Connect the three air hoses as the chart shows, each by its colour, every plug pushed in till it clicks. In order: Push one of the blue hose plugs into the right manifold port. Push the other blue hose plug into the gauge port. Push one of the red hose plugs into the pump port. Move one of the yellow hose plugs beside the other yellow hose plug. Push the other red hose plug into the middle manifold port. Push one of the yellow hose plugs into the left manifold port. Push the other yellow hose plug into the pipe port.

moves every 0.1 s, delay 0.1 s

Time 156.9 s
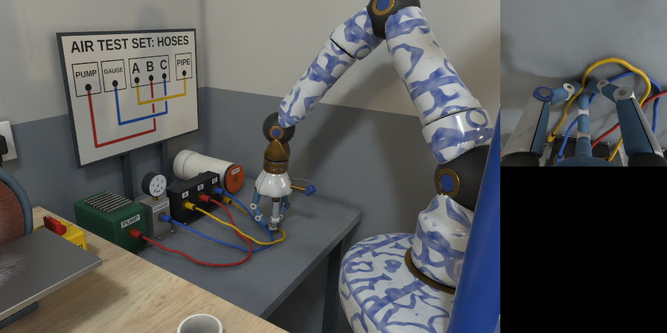C521 R515624473496600505420500440013t500486646i513507646m487507647e566499450

Rt500505500i496498500m505497500
Rt500505500i496498500m505497499
Rt500505500i496498500m506496499
Rt500506500i496497500m506496499
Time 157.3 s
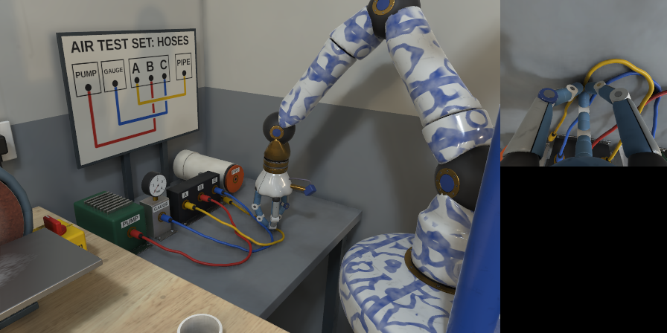C521 R515624473496600505420500440005t500491647i509506647m491506648e566499449

Rt500507499i495497500m507496499
Rt500502499i494496499m503497498
Ri493496499
Rt500511495i490494494m512492493
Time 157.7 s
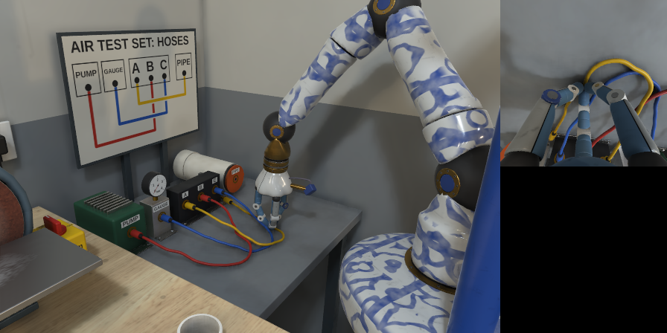C521 R515624473496600505420500440003t500490648i508504648m492505648e566499449

Rt500525486i474486480m528483479
Rt500536474i463479461m539477461
Rt500537470i460477455m542475453
hold
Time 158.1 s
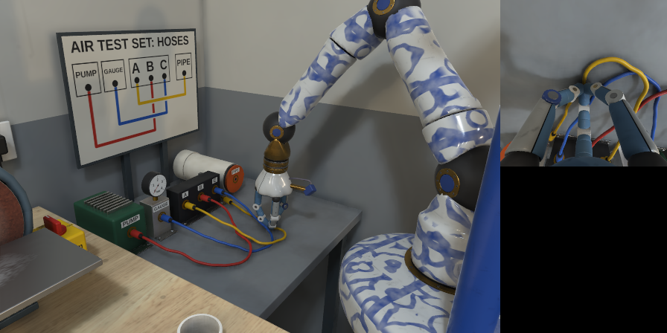C521 R515624473496600505420500440000t500493648i506503647m494504648e566499449

hold
Rm541477453
hold
hold
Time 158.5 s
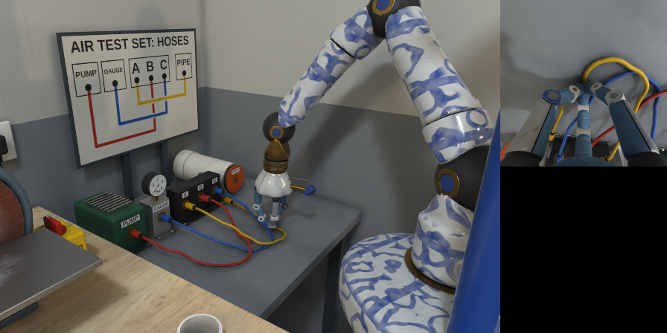C521 R515624473496600505420500440000t500493648i506503647m494503648e566499449

R504503501500502500500
R511503501500505500500
R519503500499507500500
R525502499499509500500
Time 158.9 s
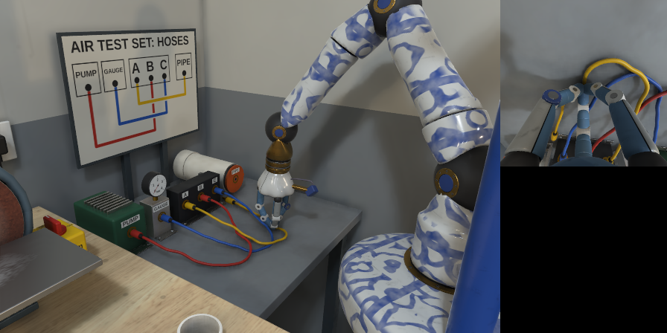C521 R517624473496600506417500444000t500493647i506503647m494503647e567498449

R527502499499511500500
R526502499499511500500m540477454
R523502500499509500500
R518501500499507500500
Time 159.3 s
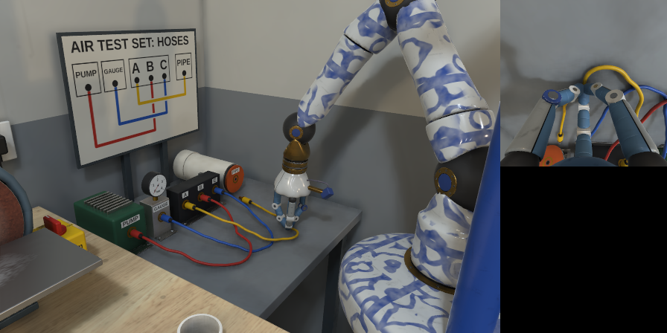C521 R527624472496600505410498456000t500493648i506503647m495503647e571495446

R512501500499505500500
R506501500
R503501500500501499500
hold
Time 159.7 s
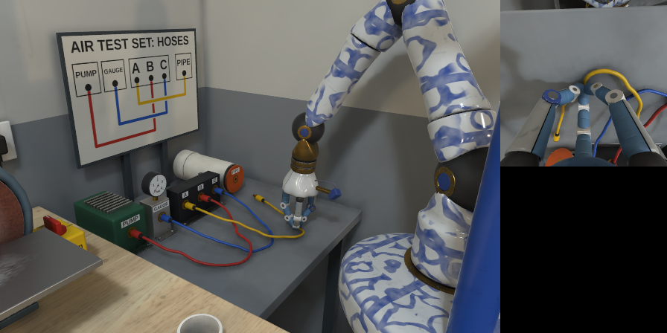C521 R531624472495600505408498461000t500493648i506503647m495503647e574494445

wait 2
Rt500533473i463479460m537479459
Rt500518486i478487480m522487479
Rt500495497i502501496m497502496
Rt500486499i513508500m486508500
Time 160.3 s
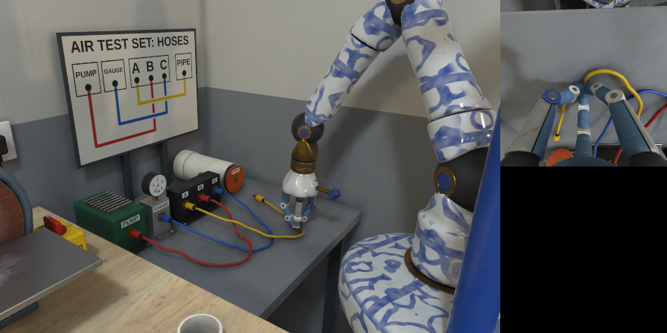C521 R531624472496600505408498462000t500492647i506503646m496502646e573494445

Rt500484500i515509501m483510501
Ri515509502m488507502
Rt500496501i511506502m495503501
Rt500501501i508505503
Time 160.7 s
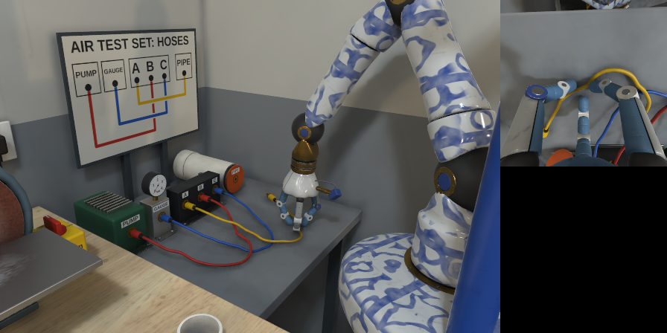C521 R531624472496600505408499462027t500477646i517510645m482510646e573494445

Ri506503502
Ri504502502
R500498500t500502500i504501501
R500496500t500505498i496497499m505497498
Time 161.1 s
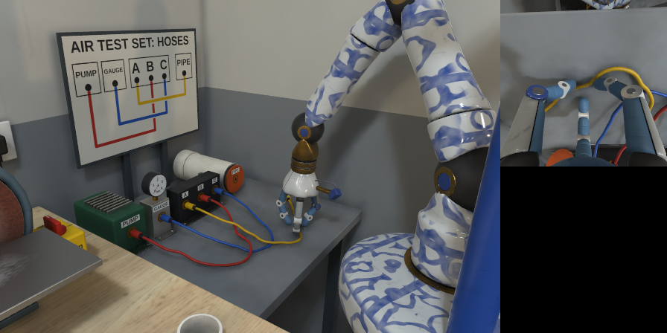C521 R531624472496600505408499462031t500478647i522514646m481511646e573494445

R500492500t500499500i496497500m501500500
R500486500t500498500
R497481506
R492481516500499500500i499499500m499501501
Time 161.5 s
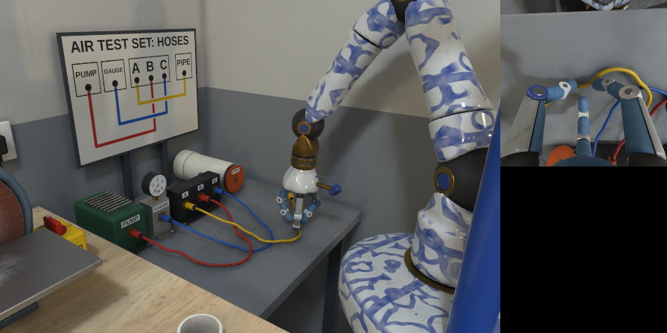C521 R531619472496600505408499462028t500478647i520512647m482510646e576491443

R487484527
R482488537500498500500
R478492543
R476494547501498500500e494524527
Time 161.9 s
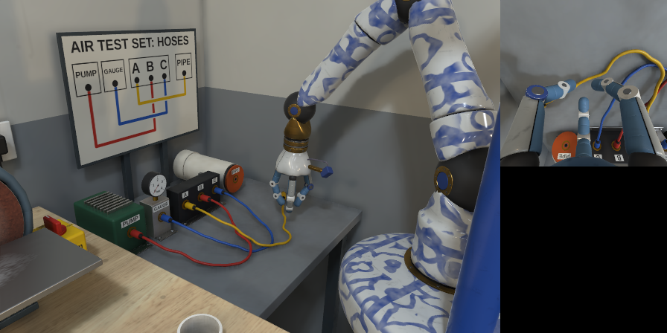C521 R525613485497600505409499460028t500478647i519511647m481511647e576496449

R477496546501498500500e492526526
R480497542
R483498535501499500500
R486498529
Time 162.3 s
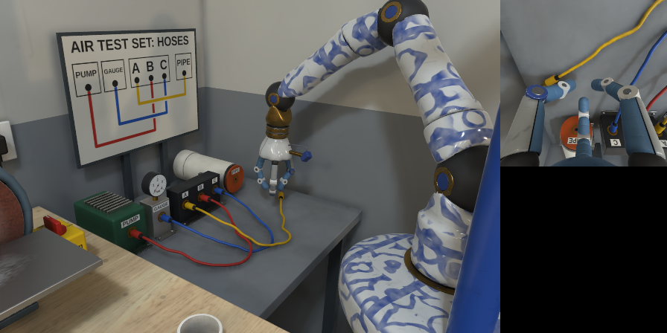C521 R517611502497600505409499458028t500478647i519511647m481511647e573504457

R489498522501499500500
R492498515
R495499509
hold
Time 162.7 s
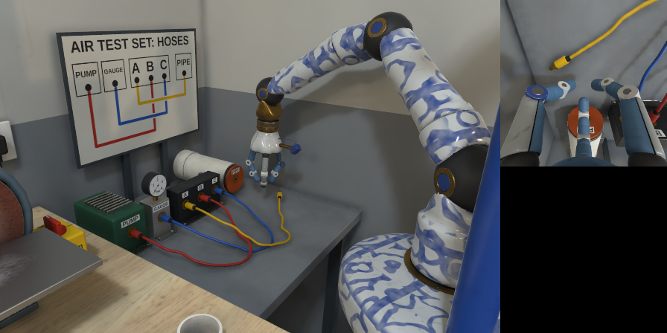C521 R512611512497600505410500457028t500478647i519511647m481511647e569511462

hold
hold
hold
hold
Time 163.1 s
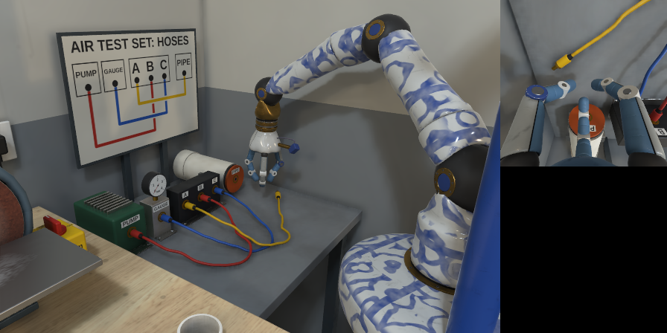C521 R512611513497600506410500457028t500478647i519511647m481511647e569512462

hold
R505500501500504500500
R509500501500508500500
R514500502500512500500
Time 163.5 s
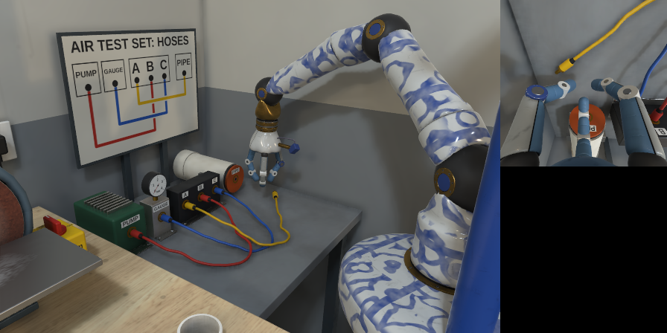C521 R513611513497600506408500460028t500478647i519511647m481511647e569511462

R517500502500515500500
R520500502499518500500
R520500502499518500500
R518500502500516500500
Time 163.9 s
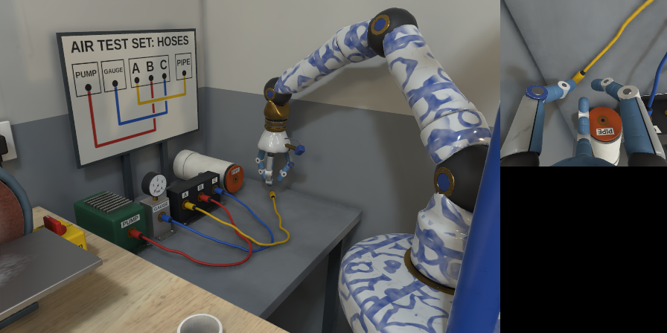C521 R519611514498600506402500479028t500478647i519511647m481511647e571509460

R515499502500513500500
R510499501500509500500
R507500501500506499500
R503500501500503499500
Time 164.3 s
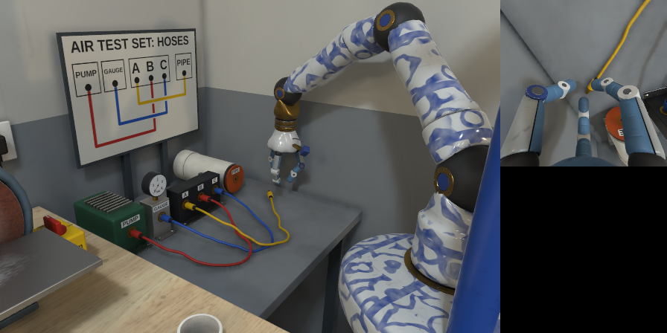C521 R526611515499600506400499500028t500478647i519511647m481511647e573506459

R501500500500501500500
R500500500
hold
hold
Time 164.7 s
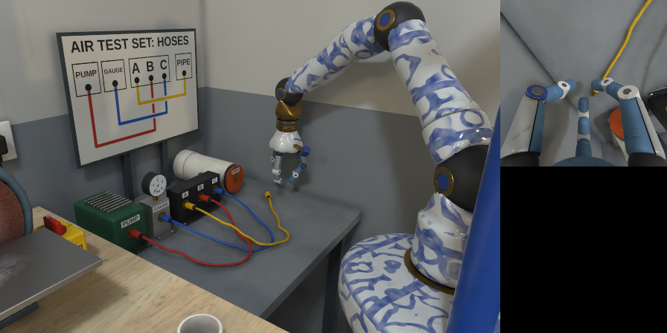C521 R527611515500600506400500502028t500478647i519511647m481511647e573506459

hold
hold
hold
hold
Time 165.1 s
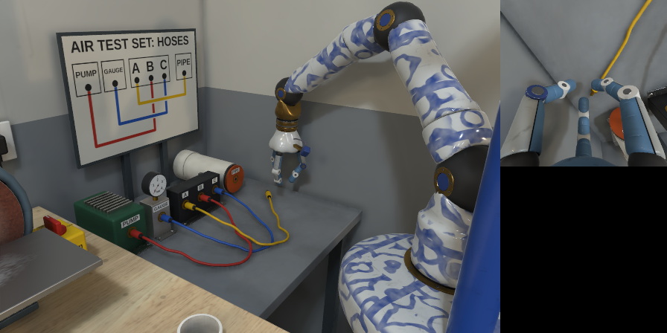C521 R527611515500600506400500502028t500478647i519511647m481511647e573506459

hold
hold
hold
hold
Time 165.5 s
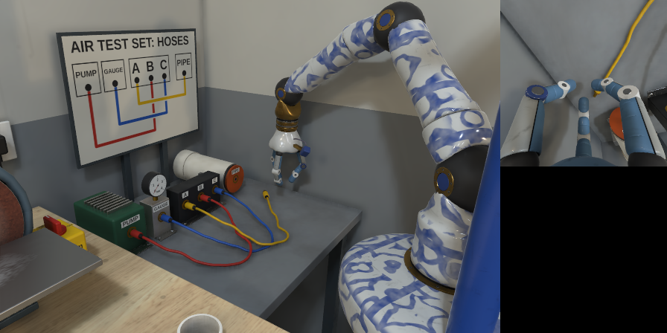C521 R527611515500600506400500502028t500478647i519511647m481511647e573506459

hold
hold
hold
hold
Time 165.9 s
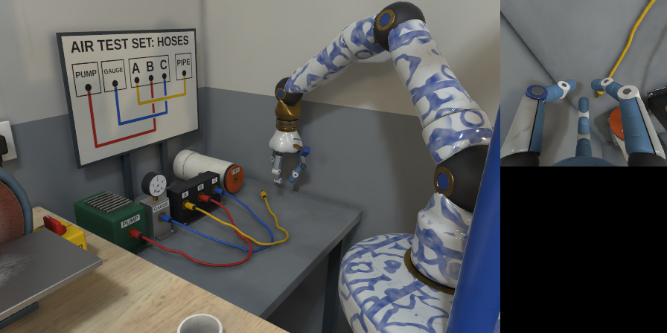C521 R527611515500600506400500501028t500478647i519511647m481511647e573506459

hold
hold
hold
hold
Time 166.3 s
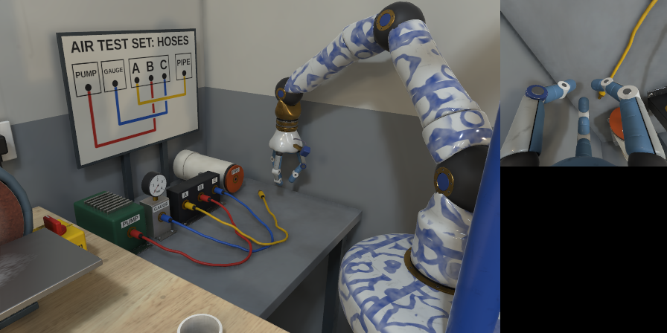C521 R527611515500600506400500502028t500478647i519511647m481511647e573506459

hold
hold
hold
hold
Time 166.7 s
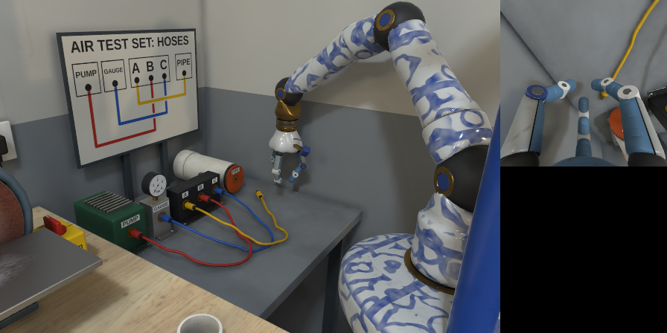C521 R527611515500600506400500502028t500478647i519511647m481511647e573506459

hold
hold
hold
hold
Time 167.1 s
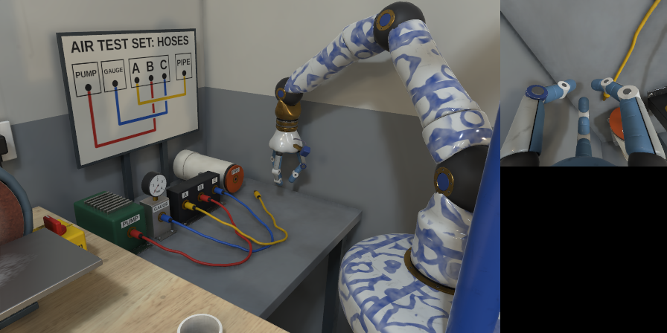C521 R527611515500600506400500502028t500478647i519511647m481511647e573506459

hold
hold
hold
hold
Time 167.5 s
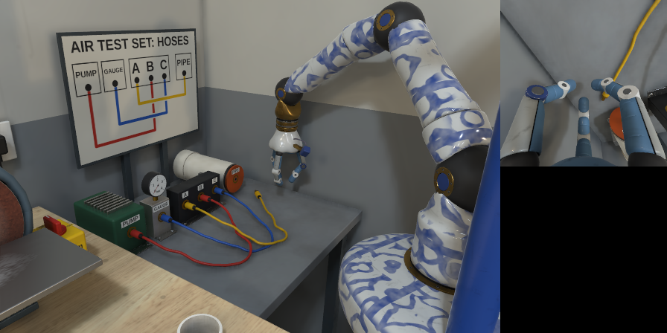C521 R527611515500600506400500501028t500478647i519511647m481511647e573506459

hold
hold
hold
hold
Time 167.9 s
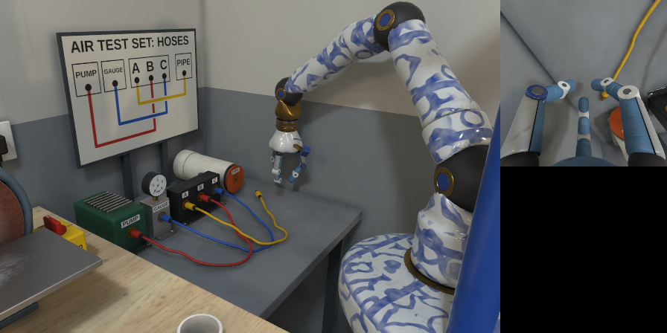C521 R527611515500600506400500502028t500478647i519511647m481511647e573506459

hold
hold
hold
hold
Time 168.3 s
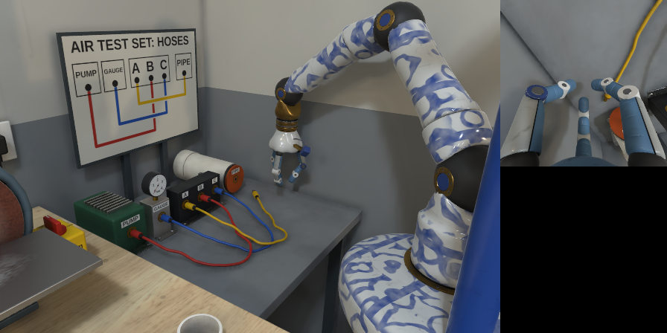C521 R527611515500600506400500501028t500478647i519511647m481511647e573506459

hold
hold
hold
hold
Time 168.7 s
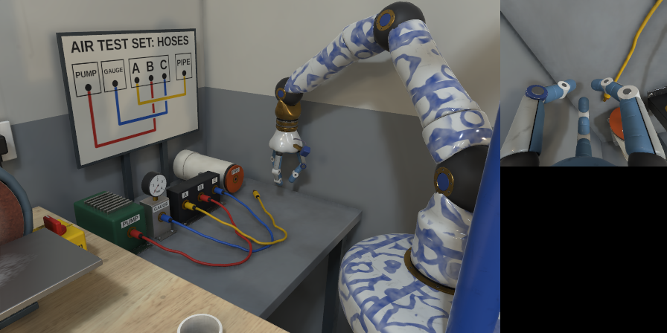C521 R527611515500600506400500501028t500478647i519511647m481511647e573506459

hold
hold
hold
hold
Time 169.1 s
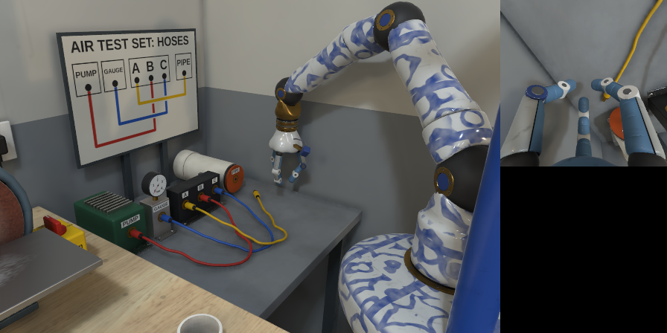C521 R527611515500600506400500502028t500478647i519511647m481511647e573506459

hold
hold
hold
hold
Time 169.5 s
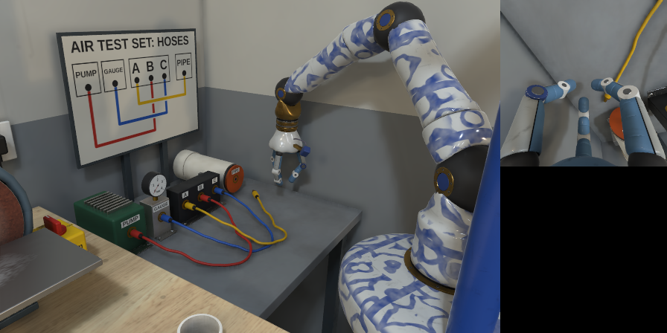C521 R527611515500600506400500502028t500478647i519511647m481511647e573506459

hold
hold
hold
hold
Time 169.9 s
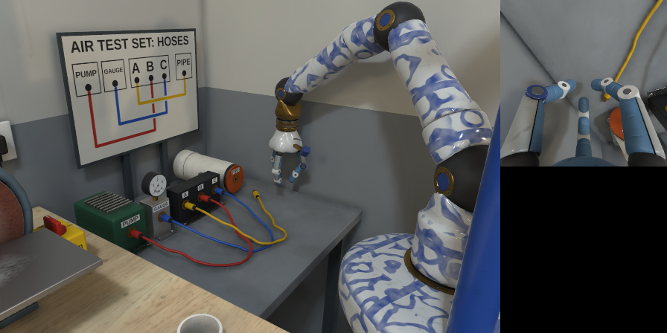C521 R527611515500600506400500502028t500478647i519511647m481511647e573506459

hold
hold
hold
hold
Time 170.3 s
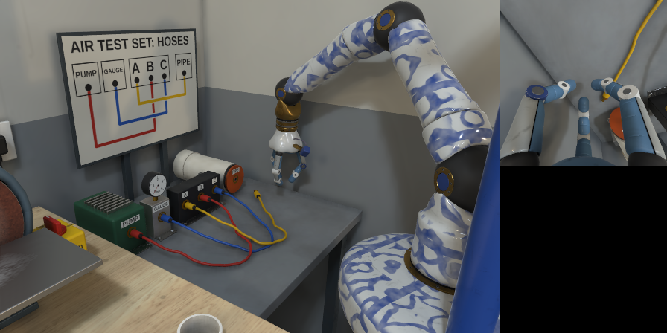C521 R527611515500600506400500502028t500478647i519511647m481511647e573506459

hold
hold
hold
hold
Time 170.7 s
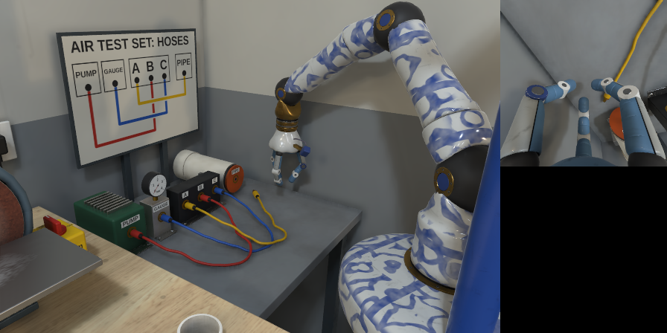C521 R527611515500600506400500502028t500478647i519511647m481511647e573506459

hold
hold
hold
hold
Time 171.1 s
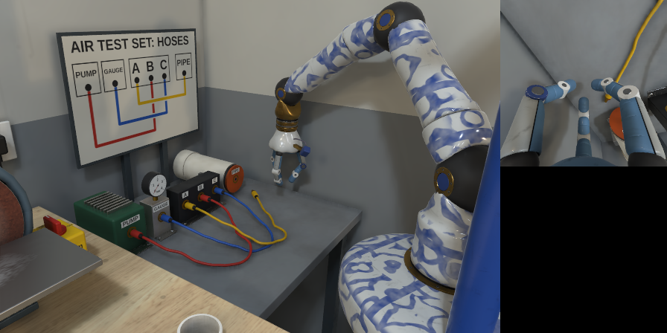C521 R527611515500600506400500502028t500478647i519511647m481511647e573506459

hold
hold
hold
hold
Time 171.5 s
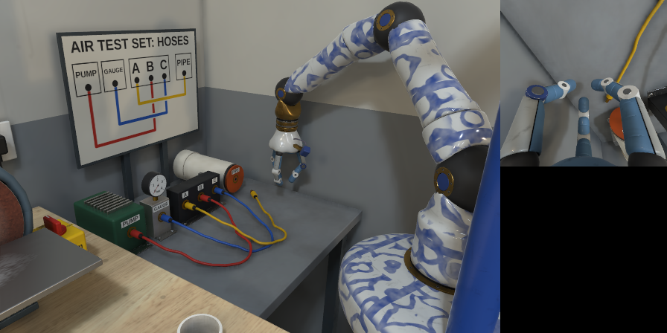C521 R527611515500600506400500502028t500478647i519511647m481511647e573506459

hold
hold
hold
hold
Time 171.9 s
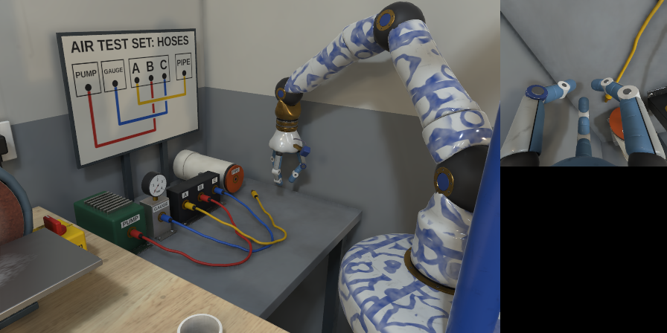C521 R527611515500600506400500501028t500478647i519511647m481511647e573506459

hold
R493500500500497500500
R484500501500493500500
R476500501500490500500
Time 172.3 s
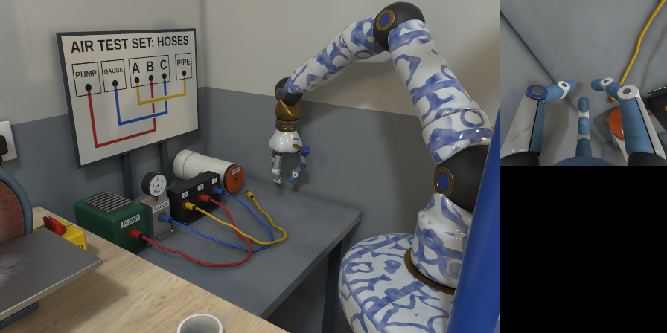C521 R526611515500600506400500500028t500478647i519511647m481511647e573506459

R473500501500488500500
R474499501500488500500
R477499501500490500500
R483500501500492500500
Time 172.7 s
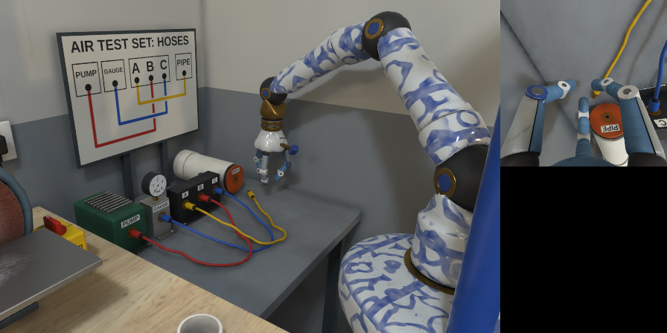C521 R515611515499600506401500484028t500478647i519511647m481511647e568511461

R489500501500495500500
R494500501
R498500500500499501500
hold
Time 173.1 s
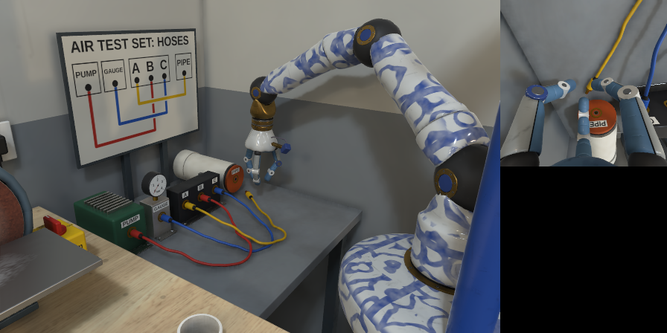C521 R509611516499600505403500476028t500478647i519511647m481511647e565514462

hold
hold
hold
hold
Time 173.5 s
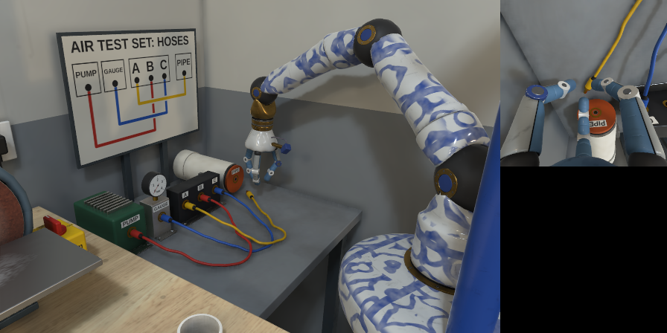C521 R509611516498600505403500475028t500478647i519511647m481511647e565514462

hold
hold
hold
hold
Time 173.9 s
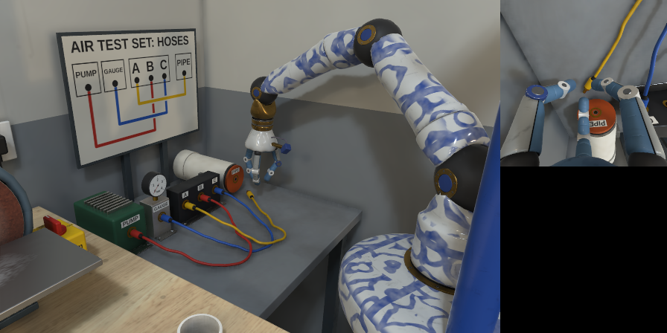C521 R509611516498600505403500475028t500478647i519511647m481511647e565514462

hold
hold
hold
hold
